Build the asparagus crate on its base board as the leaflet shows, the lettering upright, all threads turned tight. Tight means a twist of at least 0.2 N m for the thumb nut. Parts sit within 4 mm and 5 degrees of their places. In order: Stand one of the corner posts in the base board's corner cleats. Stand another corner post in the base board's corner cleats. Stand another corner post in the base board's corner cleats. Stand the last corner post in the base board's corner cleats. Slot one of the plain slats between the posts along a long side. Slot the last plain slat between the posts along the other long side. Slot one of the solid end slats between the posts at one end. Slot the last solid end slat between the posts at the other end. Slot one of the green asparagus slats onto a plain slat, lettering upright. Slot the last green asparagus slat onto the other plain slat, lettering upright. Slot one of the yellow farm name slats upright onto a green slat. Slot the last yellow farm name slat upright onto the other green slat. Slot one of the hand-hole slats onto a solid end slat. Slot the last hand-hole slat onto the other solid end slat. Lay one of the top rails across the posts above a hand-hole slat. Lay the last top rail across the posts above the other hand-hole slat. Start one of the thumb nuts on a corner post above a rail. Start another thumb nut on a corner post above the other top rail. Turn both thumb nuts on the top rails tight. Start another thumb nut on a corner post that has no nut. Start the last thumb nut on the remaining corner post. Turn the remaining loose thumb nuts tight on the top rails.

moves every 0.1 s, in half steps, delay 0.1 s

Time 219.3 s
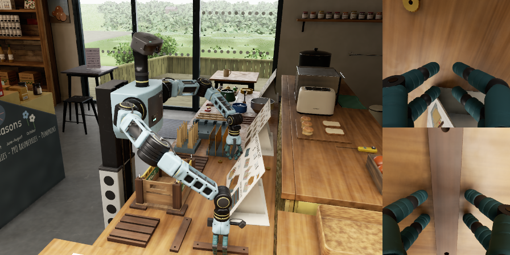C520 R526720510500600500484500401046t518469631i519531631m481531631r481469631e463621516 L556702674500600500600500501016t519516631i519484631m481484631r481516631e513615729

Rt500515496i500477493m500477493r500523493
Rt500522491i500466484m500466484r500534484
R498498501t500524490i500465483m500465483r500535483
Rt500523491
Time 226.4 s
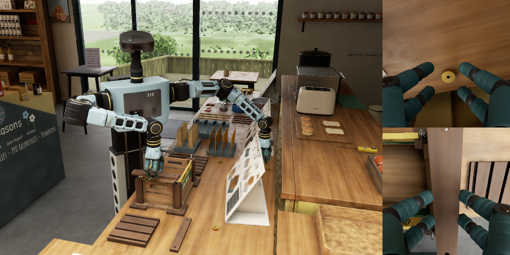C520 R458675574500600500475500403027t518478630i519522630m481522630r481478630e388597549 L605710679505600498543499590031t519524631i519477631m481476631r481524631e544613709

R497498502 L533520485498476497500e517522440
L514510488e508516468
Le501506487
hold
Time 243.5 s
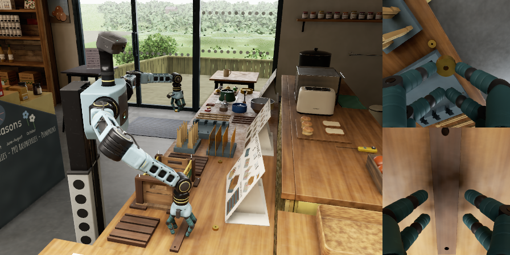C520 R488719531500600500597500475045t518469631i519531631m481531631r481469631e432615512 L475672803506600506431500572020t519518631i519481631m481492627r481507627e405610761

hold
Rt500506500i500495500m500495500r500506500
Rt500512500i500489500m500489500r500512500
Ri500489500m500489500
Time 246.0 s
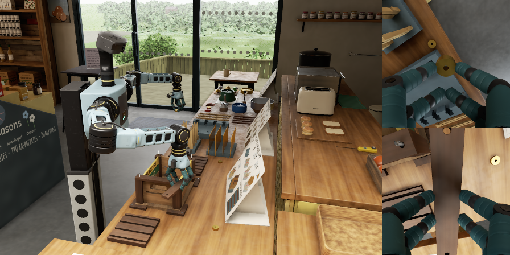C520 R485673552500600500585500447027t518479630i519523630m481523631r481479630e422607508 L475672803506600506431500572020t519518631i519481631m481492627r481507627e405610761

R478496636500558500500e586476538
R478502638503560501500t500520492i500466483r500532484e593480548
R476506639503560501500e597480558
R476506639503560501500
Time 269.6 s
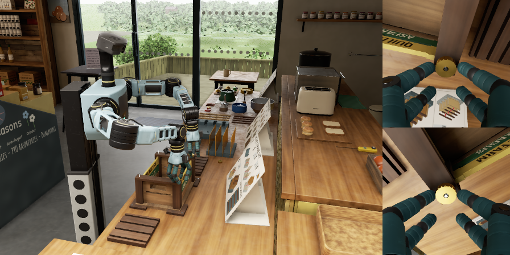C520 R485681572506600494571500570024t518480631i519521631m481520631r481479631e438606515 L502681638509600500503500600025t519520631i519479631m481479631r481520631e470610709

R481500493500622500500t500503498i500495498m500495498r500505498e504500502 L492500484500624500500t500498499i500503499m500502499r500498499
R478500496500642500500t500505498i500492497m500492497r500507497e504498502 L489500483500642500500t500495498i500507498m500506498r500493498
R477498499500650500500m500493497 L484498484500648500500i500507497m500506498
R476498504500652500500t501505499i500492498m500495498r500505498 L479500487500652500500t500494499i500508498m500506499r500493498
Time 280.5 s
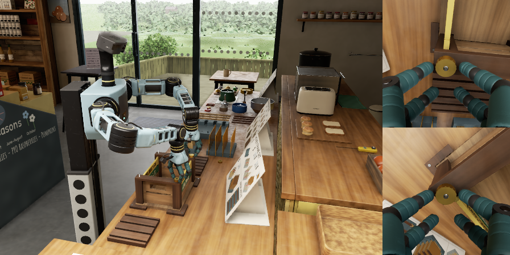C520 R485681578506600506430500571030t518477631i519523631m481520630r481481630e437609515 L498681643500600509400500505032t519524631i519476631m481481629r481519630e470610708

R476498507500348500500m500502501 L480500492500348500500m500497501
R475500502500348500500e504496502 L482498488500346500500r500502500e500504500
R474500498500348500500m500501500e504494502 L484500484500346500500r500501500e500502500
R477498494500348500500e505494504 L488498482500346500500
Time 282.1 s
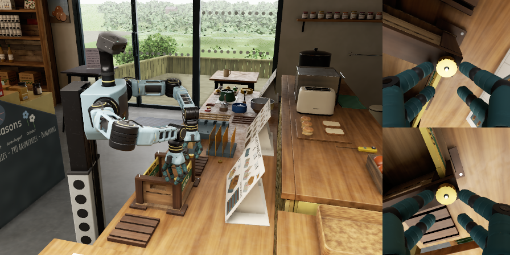C520 R479681571496600493588500452030t518477631i519523631m481523631r481477631e438607515 L499681634502600492597500525032t519524631i519476631m481477631r481523631e470611709

R519498504500346500500 L512500518500348500500
R520498508500348500500e500496500 L509498520500348500500
R516498509500366500500e504492502 L506498520499366498500
R511498509499398498500 L501498516499398498500
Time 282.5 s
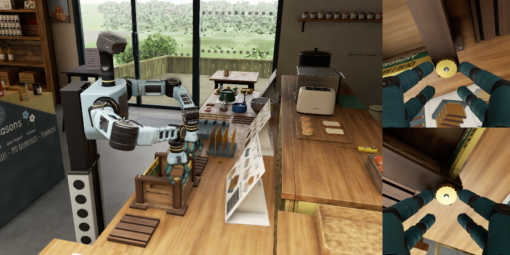C520 R483681571503600492594500535030t518477631i519523631m481523631r481477631e438607515 L501682636507600496544500590032t519524631i519476631m481477631r481523631e470611709

R504498507t500505500i500495500m500495500r500504500 Lt500495500i500505500m500505500r500495500
R499500503500488500500 L498500504500488500500
R493498497500538500500t500505500i500495500m500495500r500504500 L498500497500538500500t500495500i500505500m500505500r500495500
R487498495500588500500t500503500i500499500m500496500r500504500 L495500489500586500500i500502499m500502499r500498499
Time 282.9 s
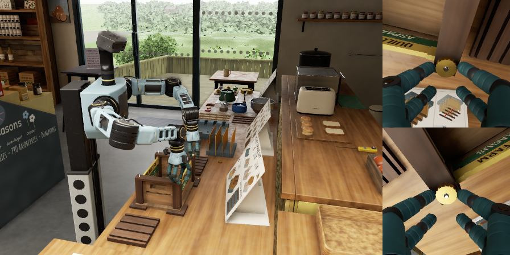C520 R485681572506600494571500571024t518480631i519521631m481520631r481479631e438606515 L502681638509600500503500600025t519520631i519479631m481480631r481521631e470610709

R481498493500624500500t500503499i500495498m500497499r500503499 L492500484500622500500t500495499i500507498m500506498r500494498
R478500496500642500500t501506498i500491497m500493498r500506498 L486498483500642500500t500494498i500509497m500508497r500492497
R476500500500650500500e504500502 L484498484500650500500t499493498e502504499
R476500504500652500500t500506498i500490497m500494498r500506498 L481498486500652500500i500508498m500505499r500495499
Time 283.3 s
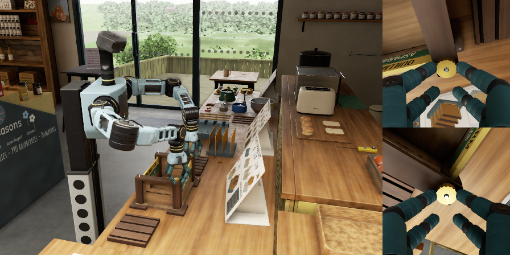C520 R482681571502600492598500521021t518481631i519519631m481516630r481483630e438607515 L501682636507600495557500582021t519519631i519481631m481485630r481515630e470611709

R477498508500652500500 L477498491500652500500
R479498512500652500500 L475498495500652500500t500494498
R481498515500652500500r500501500 L476498500500652500500
R485498520500654500500e503504501 L475498505498654501500
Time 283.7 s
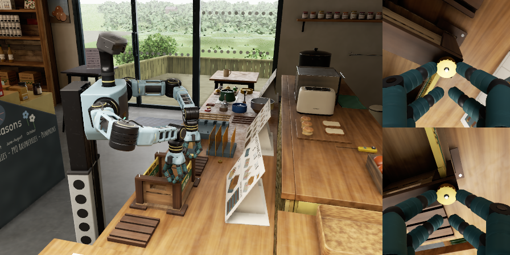C520 R479682572495600493580500440020t518482631i519519631m481511629r481488628e438607515 L498682634501600492599500511021t519519631i519482631m481490629r481510629e470611709

R489498522500654500500e501502502 L477498508498654501500
R494498523500654500500e503500501 L478498515498654501500
R499498523500652500500e501502502 L481500518500652500500
R503498522500652500500e502502499 L485498520500652500500
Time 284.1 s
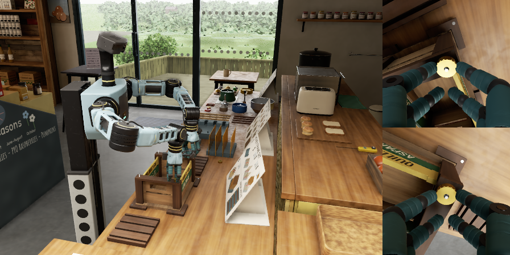C520 R477682575492600499506500400020t518482631i519519631m481510628r481489628e438608515 L495682635494600494573500432021t519519631i519482631m481490629r481510629e470612709

R506498520500652500500e500502500 L490500524500652500500
R511498519500652500500e502502499 L495498525500652500500
R513498515500652500500e500500500 L500500524500652500500
R517498510500654500500 L504498524500652500500
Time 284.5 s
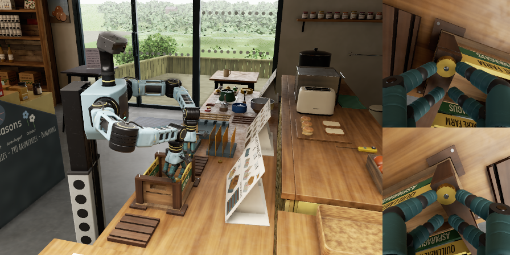C520 R478682578494600506429500430020t518482631i519519631m481510628r481489628e438608515 L493682638491600500496500400021t519518631i519481631m481490629r481510629e470611708

R519498507500654500500 L507498522500652500500
R519498504500654500500 L512498518500654500500
R518498498500652500500 L515500514500654500500
R517498493499652498500 L517500510500654500500
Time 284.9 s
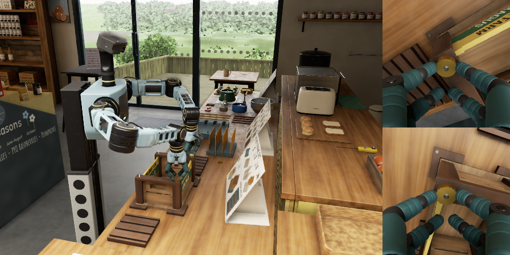C520 R482682579500600508400500508020t518482631i519519631m481510628r481489628e437609515 L495682642495600507422500438021t519518631i519481631m481490629r481510629e470611708

R515500490499652498500e503500501 L519498507500652500500
R513498487499652498500e504498502 L520498501500652500500
R508498483502652499500e501498502 L519498497500652500500
R504498481502654499500e501500502 L518500490500652500500
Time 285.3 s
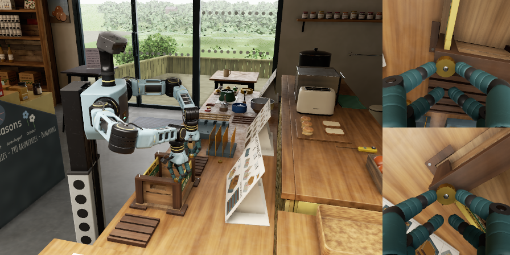C520 R485682578507600505441500581020t518482631i519519631m481510628r481489628e437609515 L498682643501600508402500518021t519518631i519481631m481490629r481510629e470610708

R502498482500636500500 L513500491500634500500
R498498487500602500500 L509498492499602498500
R497498492500564500500 L504498495499564498500
L501498497500534500500
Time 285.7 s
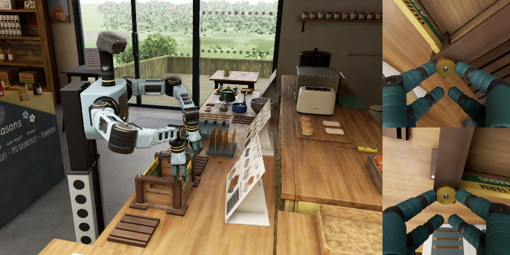C520 R486682574508600499514500599020t518482631i519519631m481510628r481489628e437609515 L501682641507600505442500581021t519518631i519481631m481490629r481510629e470609708

L500498500500514500500
Rt501504499i500494498m500503501r500497501
Ri500494499
Rr500497501
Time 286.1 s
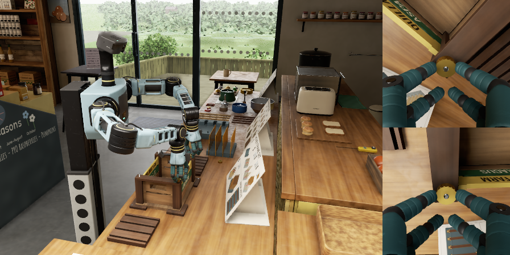C520 R486682574508600498527500596021t518482631i519519631m481510628r481489629e437610515 L501682640507600504454500589021t519518631i519481631m481490629r481510629e470609708

Rt500503499i500496499 L497500502500498500500t500496499i500507498
R499498503500488500500t500501500i500498500m500499500r500501500 L498500504500486500500t500499500i500502500
R500500507500468500500t500499500i500501500m500500499r500500499 L494498506500468500500t500501500i500499500m500499500r500501500
R499500513500428500500t500497500i500503500m500502500r500498500 L491498511500428500500t500503500i500497500m500496500r500504500
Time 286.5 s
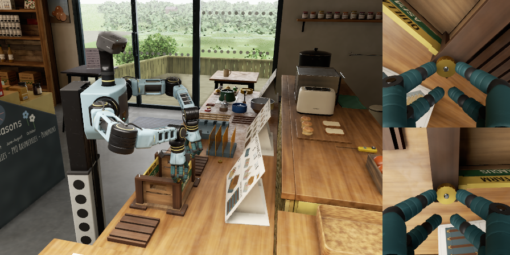C520 R486682574508600498526500597021t519481631i519519631m481513629r481486629e437609515 L501682640507600504453500588021t519518631i519481631m481490629r481510629e470609708

R496500519499392498500t500495500i500504499m500504500r500496500 L487500513500392500500t500505500i500495500m500494501r500506501
R493498522499366498500e503496501 L482500512500364500500t500505500i500495500m500490502r500509502e501500497
R489498522500354500500t500498500m500506501r500496501e504494502 L478500510500354500500t500503500i500498500m500491502r500509502
R486498519500348500500m500506501r500495501e504494502 L476498507500350500500m500493502
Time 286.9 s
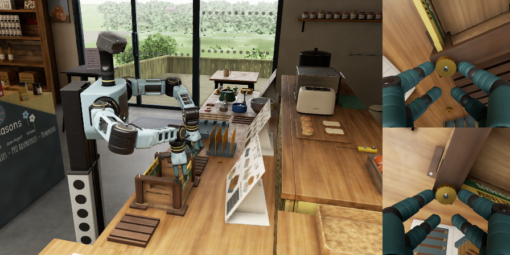C520 R486682576509600502476500597029t519477631i519523631m481515629r481484629e437610515 L500682642504600507416500554030t519523631i519476632m481485629r481515629e470610708

R482498517500348500500m500506501r500495501e504496502 L475498502500348500500m500495501r500505501
R480498513500348500500m500505501r500495501e504498502 L477498499500348500500
R478498510500348500500e506496501 L477500494500346500500
R477498506500348500500m500502501 L479500490500348500500
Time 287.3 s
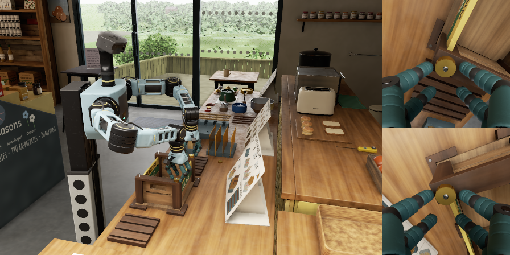C520 R483682579504600508411500546031t519477631i519524631m481521630r481479630e437609515 L496682642497600508404500473032t519524631i519476632m481478631r481522631e470610708

R477498501500348500500 L483498485500348500500r500501500
R476498497500348500500 L486498483500348500500
R477498491500346500500 L492498481500348500500
R481500486500346500500e503496501 L497500481500348500500
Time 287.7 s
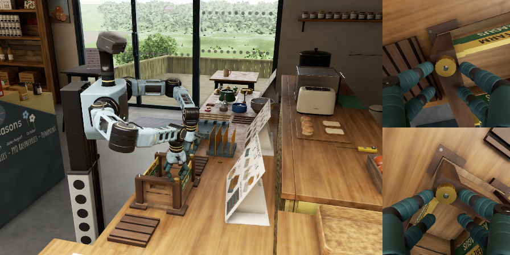C520 R480682579496600508407500463031t519477631i519524631m481523631r481477631e438609515 L493682640492600503458500409032t519524631i519476632m481477631r481523631e470611708

R484500484500348500500e504494502 L501500480500348500500e500500500
R489500481500348500500e504492502 L505498482500346500500e500502500
R494498480500348500500e504494502 L508498483500346500500e500502500
R498498479500348500500e504496502 L513498487498348501500e499502503
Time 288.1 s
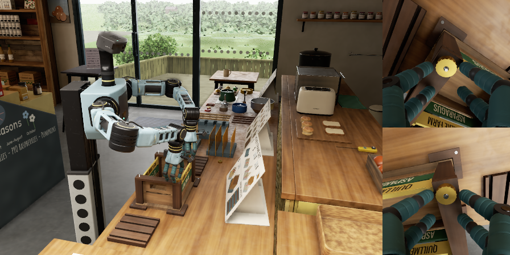C520 R477682577492600503468500405031t519477631i519524631m481523631r481477631e438608515 L493682636492600497541500409032t519524631i519476632m481477631r481523631e470612708

R501498480500348500500e505498504 L517500489498348501500
R507498481500348500500e505498504 L520500494500348500500
R510498483500348500500e501496502 L521498498500348500500
R515498487500348500500e505494504 L518498502500348500500
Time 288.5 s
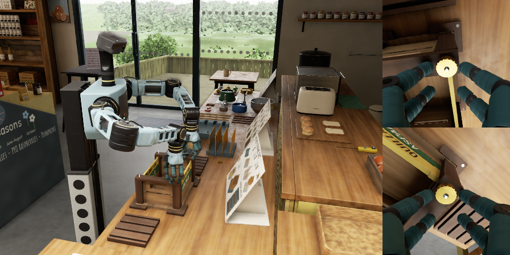C520 R478682573493600496550500414031t519477631i519524631m481523631r481477631e438607515 L496682634497600492596500472032t519524631i519476631m481477631r481523631e470612709

R518498490500346500500 L519498507499348498500
R519498497499346498500 L515498512500348500500
R520500501499348498500 L516500516500348500500
R519500507499348498500 L511500519500348500500
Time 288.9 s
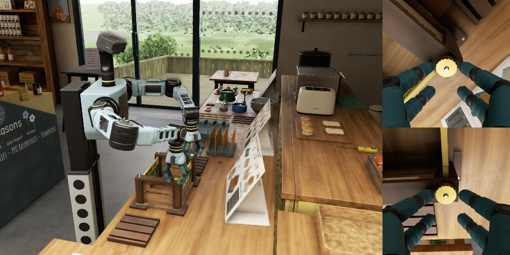C520 R481682571498600492598500482031t519477631i519524631m481523631r481477631e438607515 L500682635505600493584500554032t519524631i519476631m481477631r481523631e470611709

R518498509497354499500e504494502 L509500520500352500500
R513498508497382499500e504492502 L502500518500380500500
R507498507500418500500t500505500i500496500m500495500r500504500 L500498514500418500500t500495500i500506500m500505500r500495500
R502498503500468500500 L499498506499468498500
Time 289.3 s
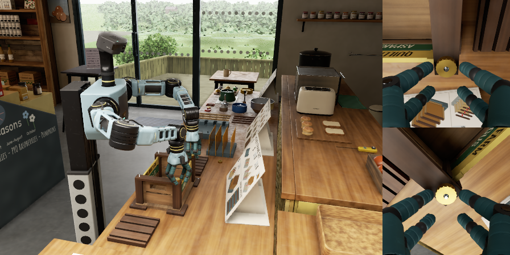C520 R484682571505600493581500559031t519477631i519524631m481523631r481477631e438606516 L502682637508600499518500598032t519524631i519476631m481477631r481523631e470611708

R497498499500510500500t500505500i500496500m500495500 L497498499500512500500t500495500i500506500m500505500r500495500
R491498497500562500500t500503500i500496500m500496500r500504500 L496500493500564500500t500498499i500503499r500498499
R485498496500604500500t500501500i500499500m500499500r500501500 L494500487500606500500t500495498i500508497m500506498r500494498
R479500495500632500500t500504498i500494498m500495498r500505498 L489500483500636500500t500494498i500509496m500507497r500493497
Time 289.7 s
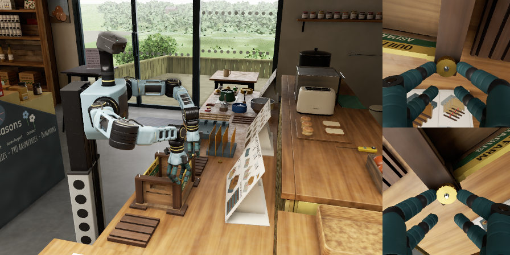C520 R484682571505600493578500562023t519481631i519521631m481518631r481481631e438606515 L502682638508600499515500599023t519520631i519480632m481482631r481519631e470611708

R477500499500642500500t500506498i500492498m500493498r500506498e504500502 L486498483499648498500i500509497r500493498e501506497
R477500501500646500500t500507498i500492498m500492498r500507498 L481498486499652498500m500504499e500500500
R477498506500648500500 L479498490499652498500r500498500e499498503
R480498509500648500500m500497499 L477498494500652500500e500498500
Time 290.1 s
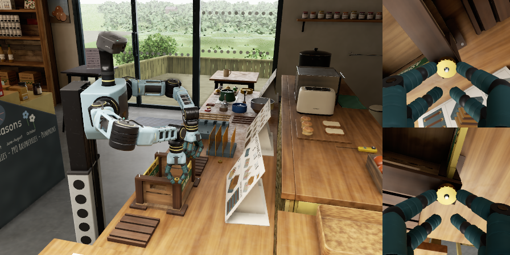C520 R481682571499600492600500492021t519482631i519519631m481512629r481486629e438607515 L500682635505600493580500560021t519519631i519482631m481488629r481512628e470612709

R480498513500648500500r500501500 L474498498500654500500
R484498516500648500500 L475498502500654500500
R486500519500648500500e502502499 L476500507500654500500
R490498521500648500500e503502501 L479498512500652500500
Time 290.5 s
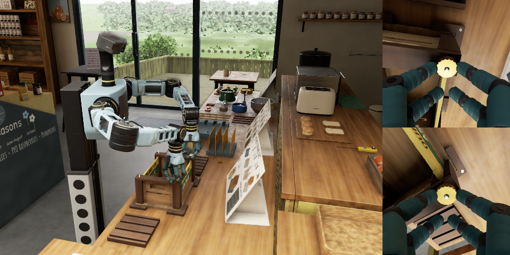C520 R478682573493600495561500421021t519482631i519519631m481509629r481489629e438608515 L496682634498600492598500478021t519519631i519482631m481489629r481511629e470612709

R493500522500648500500e503502501 L481498515500652500500
R499500523500648500500e501502502 L485498520500652500500
R503498522500648500500e500502500 L489498522500654500500
R508498519500648500500e500502500 L494498523500654500500
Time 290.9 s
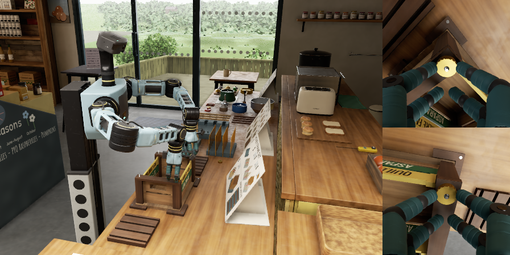C520 R477682576492600501482500402020t519482631i519519631m481509629r481489629e438608515 L494682636493600496547500412021t519519631i519482631m481489629r481511629e470612709

R511498517500648500500e502502499 L497498524500654500500
R515498514500648500500e502500499 L504498524500654500500
R517498510500648500500 L507500522500654500500
R516500506502648499500 L512500518500652500500
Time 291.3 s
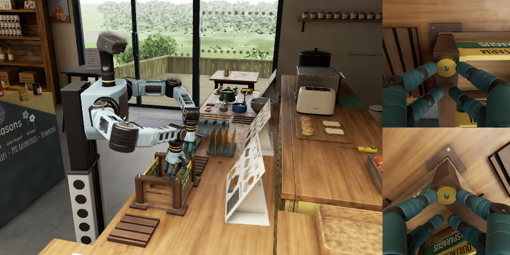C520 R479682579495600507415500447021t519482631i519519631m481509629r481489629e438608515 L493682640492600503463500407021t519519631i519482631m481489629r481511629e470611708

R518500502502648499500 L513498515500646500500
R518498498500648500500 L512498511500618500500
R517498496500642500500 L509498506502584499500
R511498495500614500500e503500501 L505498504502548499500
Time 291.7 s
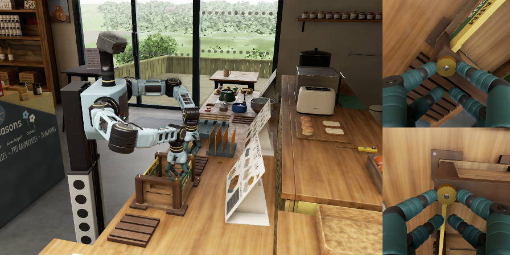C520 R483682579502600508404500527020t518482631i519519631m481509629r481489629e437609515 L496682643496600508407500462021t519518631i519481631m481489629r481511629e470610708

R507498496500582500500e504498502
R503498498500546500500e503496501
hold
hold
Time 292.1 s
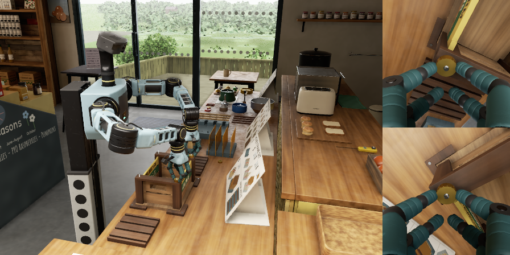C520 R485682578506600506431500572021t518482631i519519631m481509629r481489629e437609515 L497682643499600509402500482021t519518631i519481631m481489629r481511629e470610708

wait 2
R497498502t500504499i500494498 L497498502t499496499i500506498
R497496502t500501500i500498500 L496496501t500499500i500502500
Rt500499500i500501500m500501500r500499500 Lt500501500i500499500m500499500r500501500
Rt501501500m500501503r500500503 L497496502t500501500m500500502r500500502
hold
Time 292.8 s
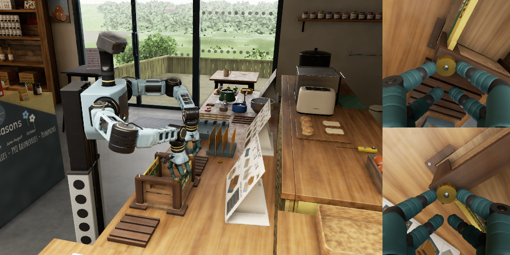C520 R485682578506600506433500574023t518481632i519520631m481509629r481489629e438609515 L497682643499600509402500482023t519519631i519480631m481489629r481511629e470610708

Ri500499500m500500502r500501502
Rm500496501r500504501 Lm500503501r500498501
Rm500495500r500505500 Lm500504501r500497501
Rt500501499m500495500r500506500 Lm500504500r500496500
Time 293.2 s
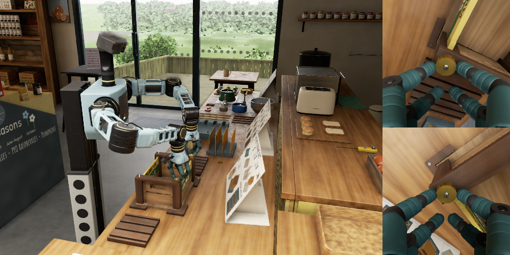C520 R485681578506600506433500574023t519481632i519521631m481509631r481490631e437609515 L497681643499600509402500482024t519520631i519479631m481490631r481511631e470610708

Rt500506498i500493498m500494497r500506497 Lm500505500r500495500
Rt500515494i500479492m500482490r500518490 Lr500495500
Rt500523489i500468483m500471480r500529480 Lt500492497i500514495m500512494r500488494
Rt500525488i500465480m500469477r500531477 Lt500483493i500527488m500524485r500477485
R497496499500506500500 L497498502500506500500t500477489i500535480m500532476r500469476
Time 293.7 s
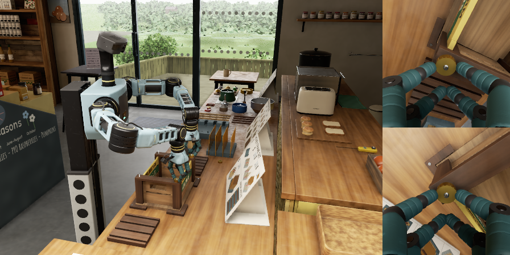C520 R485682578506600506433500574019t519483631i519519631m481505630r481494630e438609515 L497681643499600509402500482022t519519631i519480631m481494631r481506631e470610708

R498496497500534500500r500530478 L501498502500532500500i500534481r500470478
R500498493500564500500 L506498501500564500500
R502504489500590500500t500516492i500474485m500471479r500529479 L510504500500588500500t499485494i500526486m500530479r500471480
R503504486500600500500 L512504499500600500500t499484493i500527485m500530478r500470479
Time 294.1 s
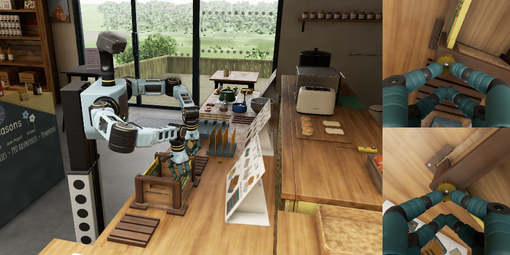C520 R486681578507600505444500583007t518488628i519512628m481504630r481495630e437609515 L497681643500600509400500496008t519512628i519488628m481495630r481505630e470609708

R500504486500604500500t501518491i500473484m500470478r500530478e503500501 L512504497500606500500t500484493i500527484m500531477
R498504487500600500500e503498501 L511504495501602502500
R498504489500574500500 L507504496501574502500
hold
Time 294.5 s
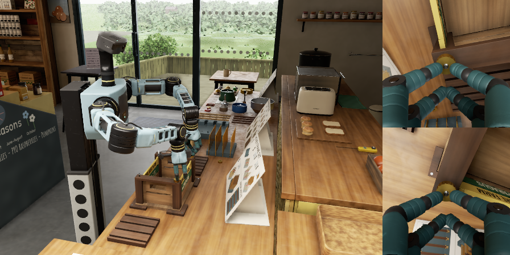C520 R486681575508600500496500600007t517488628i519512628m481504630r481495630e437609515 L500681642504600507413500550008t519512628i519488629m481495630r481505630e470609708

L497504499502518499500
hold
hold
R497504502499504498500 L496506501500502500500
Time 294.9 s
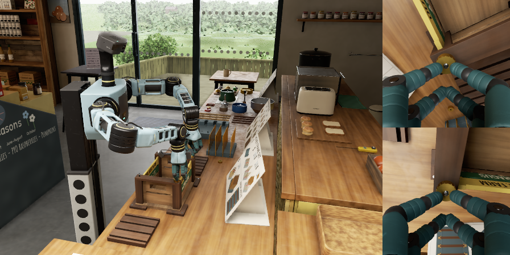C520 R486681574508600499514500599007t517488629i519512628m481504630r481495630e437609515 L501681642506600507423500564008t519512628i519488629m481495630r481505630e470609708

hold
hold
hold
hold
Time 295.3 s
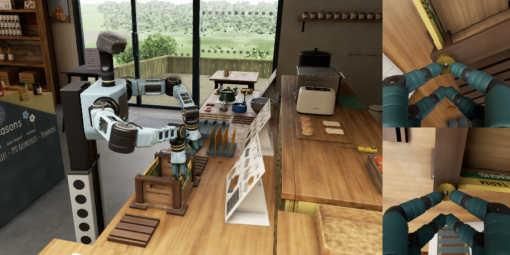C520 R486680574509600498515501599008t517488629i519512628m481504630r481495630e438609515 L501681642506600506424500564008t519512628i519487629m481495630r481505630e470609708

Rt501516492i500476486m500474481r500526481
Rt501506497i500488495m500490492r500511492
Rt501494501i500504501m500510500r500490500
Rt502490503i500511503m500518502r500483502
Rt501489503i500513503r500484502
Rt501487504i500515504
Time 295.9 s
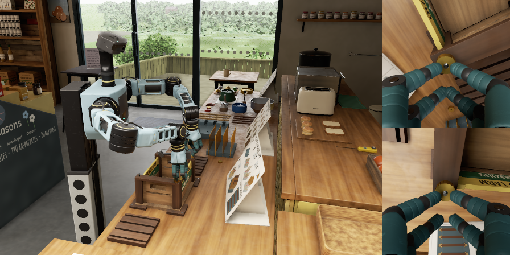C520 R486680575509600498515500599012t518486629i519515629m481514630r481485630e438609515 L501681642506600506424500564009t519512628i519487629m481495630r481505630e470609708

R496506498t502487503i500507501
Rt502486503i500501500m500502500
R496508498502492499500t502486503
R499502503502480499500t500499500i500498500
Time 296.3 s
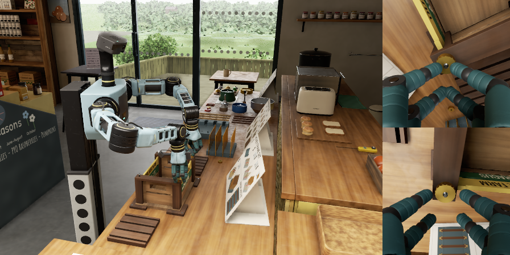C520 R486681574508600498515501599035t519473632i519524631m481522631r481478631e438609515 L501681642506600506424500564009t519512628i519487629m481495630r481505630e470609708

R498498508500464500500t499505499
R498498508500448500500
R497498509500442500500
R497498509500446500500t500502500
